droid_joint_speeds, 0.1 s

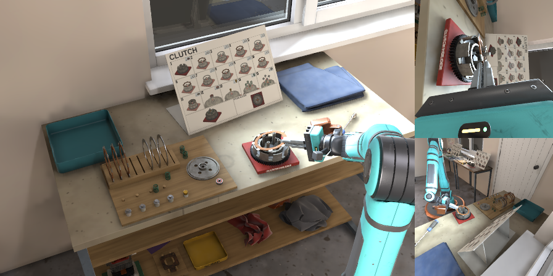R joints 53 -3 135 89 67 -39, 537 -293 85, 91 33 -27, 25 9 96, 2. Camera -161 671 1103, 57 -50 -65, -68 -74 -2

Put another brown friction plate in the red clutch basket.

[0.00, 0.02, 0.02, 0.01, 0.00, -0.04, 1.00]
